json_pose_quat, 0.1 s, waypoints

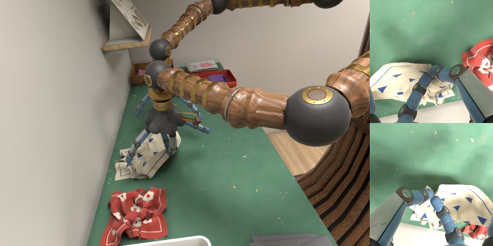R 776 -102 120, 4 9 -99, 31 94 10, 0, tips 0 -9 178, 140 0 161, 0 11 178, -141 0 161. L 772 109 120, 4 -9 -100, -34 94 -10, 0, tips 0 10 179, 153 0 151, 2 -9 175, -140 0 160. Base. Camera 708 800 644, 0 -85 -52, -99 7 -10
{"right": {"position": [0.776, -0.102, 0.120], "rotation": [0.011, 0.160, 0.986, 0.050], "gripper": 0.000, "thumb": [0.000, -0.009, 0.178], "index": [0.140, 0.000, 0.161], "middle": [0.000, 0.011, 0.178], "ring": [-0.141, 0.000, 0.161]}, "left": {"position": [0.772, 0.109, 0.120], "rotation": [0.009, -0.173, 0.984, -0.048], "gripper": 0.000, "thumb": [0.000, 0.010, 0.179], "index": [0.153, 0.000, 0.151], "middle": [0.002, -0.009, 0.175], "ring": [-0.140, 0.000, 0.160]}, "base": [0.000, 0.000, 0.000]}

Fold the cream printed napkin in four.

{"right": {"position": [0.771, -0.106, 0.126], "rotation": [0.008, 0.162, 0.985, 0.051], "thumb": [0.000, -0.005, 0.176], "index": [0.141, 0.000, 0.160], "middle": [0.000, -0.001, 0.171], "ring": [-0.140, 0.000, 0.161]}, "left": {"position": [0.769, 0.110, 0.125], "rotation": [0.008, -0.175, 0.983, -0.049], "thumb": [0.000, 0.005, 0.176], "index": [0.153, 0.000, 0.150], "middle": [0.001, 0.000, 0.170]}, "base": [0.000, 0.000, 0.001]}
